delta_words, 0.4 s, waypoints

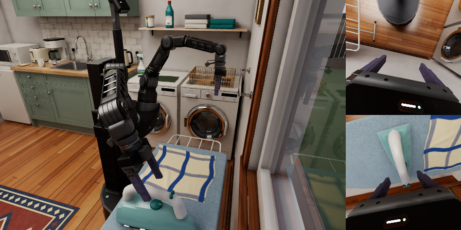R -66 490 497, 38 92 -12, 30 0 95, 88. L 290 460 1309, 0 100 0, 30 0 96, 110. Camera 1530, 0 44 90, 100 1 0

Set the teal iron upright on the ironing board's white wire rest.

R right 17 down 41 near 6 close 22 L right 0 tipaway 0
